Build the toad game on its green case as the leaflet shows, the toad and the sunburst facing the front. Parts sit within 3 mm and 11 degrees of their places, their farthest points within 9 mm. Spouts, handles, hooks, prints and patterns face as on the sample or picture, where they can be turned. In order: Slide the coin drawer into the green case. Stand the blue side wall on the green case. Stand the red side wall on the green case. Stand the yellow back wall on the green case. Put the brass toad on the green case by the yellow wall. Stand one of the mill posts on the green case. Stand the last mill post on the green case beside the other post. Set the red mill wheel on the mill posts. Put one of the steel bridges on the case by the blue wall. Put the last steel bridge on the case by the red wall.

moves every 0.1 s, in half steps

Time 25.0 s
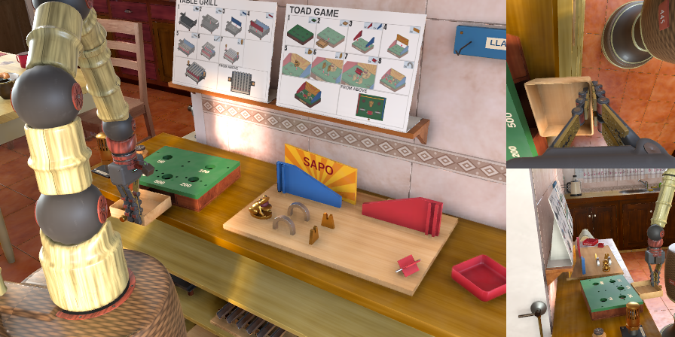C527 R406696565501600500450501413004e406537510

R498498506502500502500
R500498508
R506496508
R511496515
R517496523
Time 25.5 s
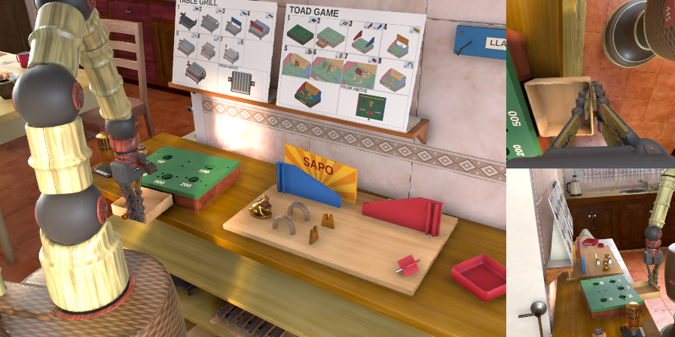C527 R407696568500600501450501413004e407538512

R522496535
R528496546
R531496552
R535496556
R531496552
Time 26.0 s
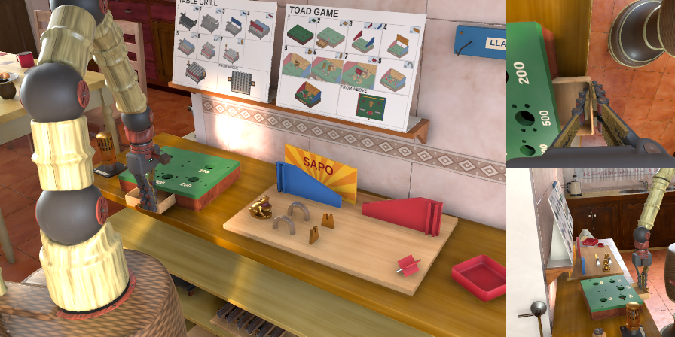C527 R415696583499600500450500413004e411542519

R526498543
R519498529
R511496517
R506496506
hold
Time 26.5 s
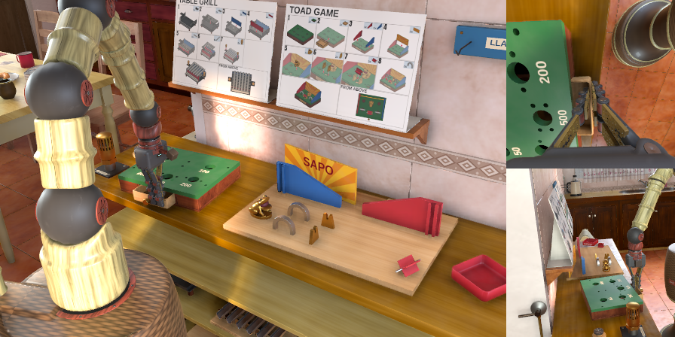C527 R419696588500600501450500413004e413544523

hold
hold
R502496498502500500510
hold
hold
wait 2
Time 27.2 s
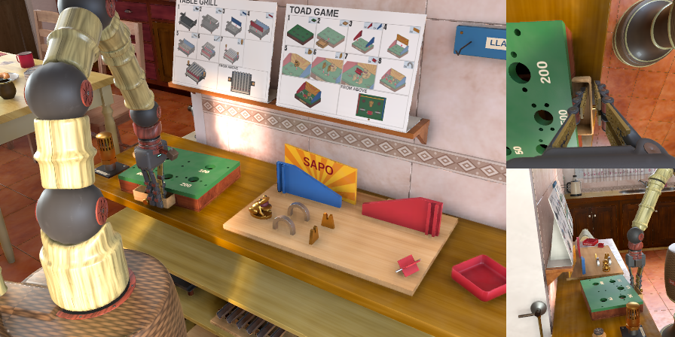C527 R419696589500600501450501413015e413544523

hold
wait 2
R500482498
R500468498
R498456496
R491458489
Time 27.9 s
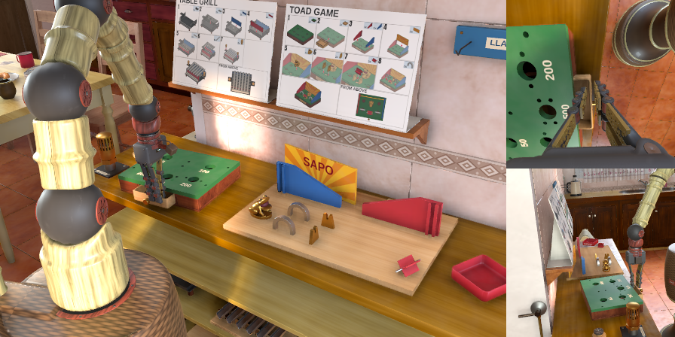C527 R419691589500600502450501413016e412541520

R475468481
R462482470
R452498467
R450512467
R459528478
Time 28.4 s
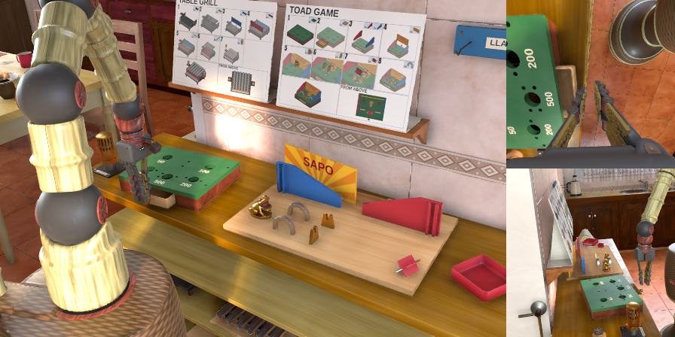C527 R408688582500600502450502413016e407538514

R472538491
R490538505
R505528514
R517512523
R520500531
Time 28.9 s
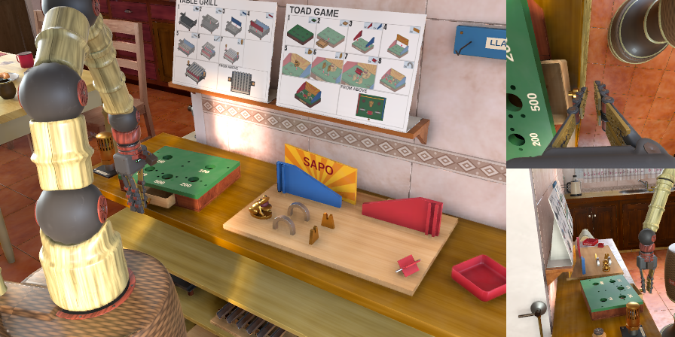C527 R406697584500600501450501413015e406543521

R520496533
R520496531
R515496523
R509496515
R506496504
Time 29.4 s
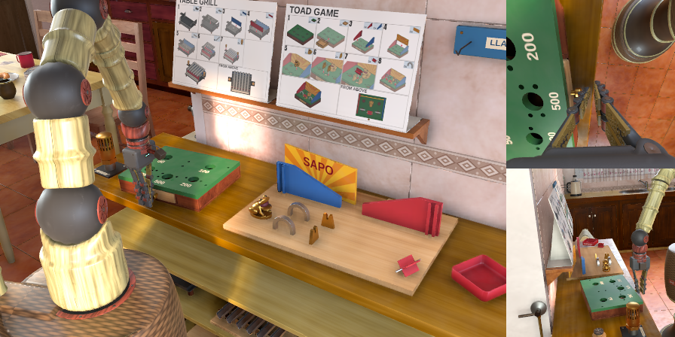C527 R410697591500600501450501413015e408546525

hold
hold
R497490490500500500522
R493482480
R495466472
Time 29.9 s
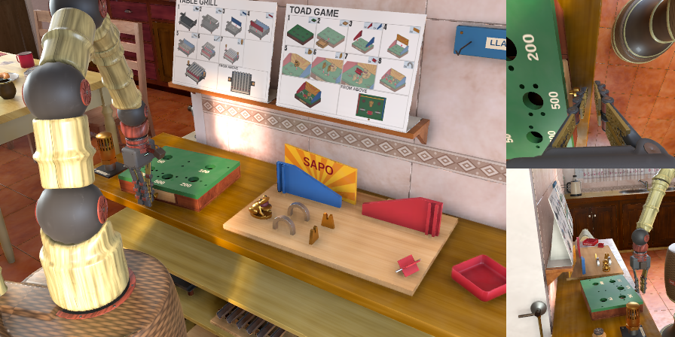C527 R410696591500600501450501413015e408544523

R508454466
R536442470502502500500
R565438475502502498500
R589442483502502496500
R601454489502502496500
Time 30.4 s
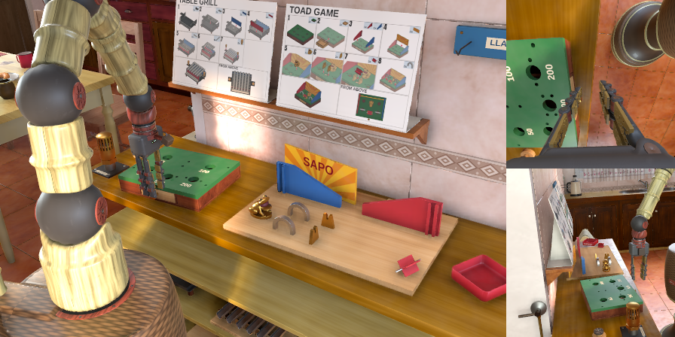C527 R421681583501600504449504414038e412535510

R606464496504504496500
R610470498504504496500
R612474498504504494500
R612478500504502494500
R614482502506502494500
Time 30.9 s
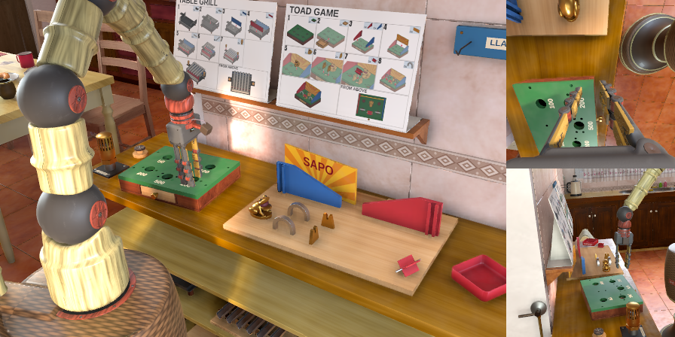C527 R450674583504600508447509415038e422533505

R614482502506504494500
R614484502504504494500
R614484504504504494500
R614486504506502494500
R614484504506502494500
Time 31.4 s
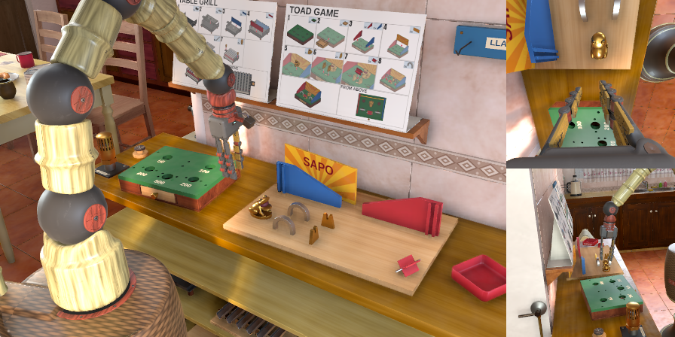C527 R481670584507599513445515418038e433535505

R614486502506504494500
R614486504506504494500
R614488504504502494500
R612492504504502494500
R604498503
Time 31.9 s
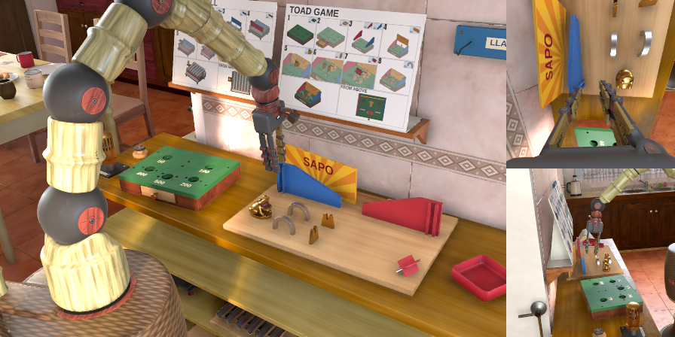C527 R511667585511598517444520420038e447540507

R594502505
R574512506
R550520507
R524520505
R508516502
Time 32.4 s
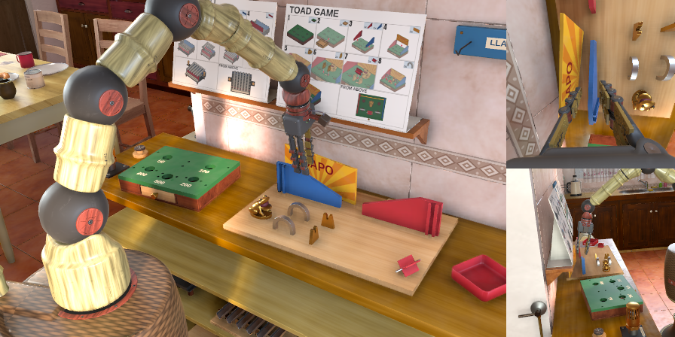C527 R529671586511598517444521420038e457548512

hold
R498500498
hold
hold
hold
R496496500
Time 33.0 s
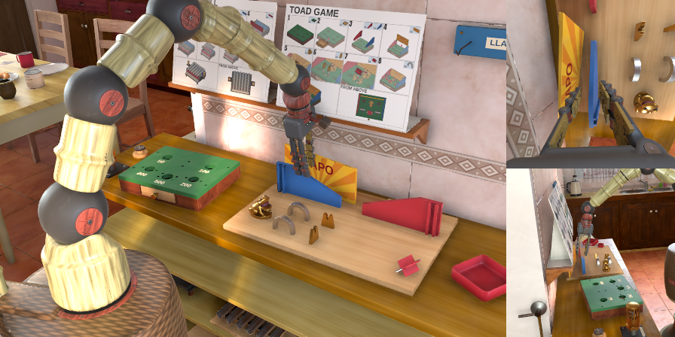C527 R530673587512598518444521420038e458549512

R494496500
hold
R494496498
R496496498
hold
R498498500
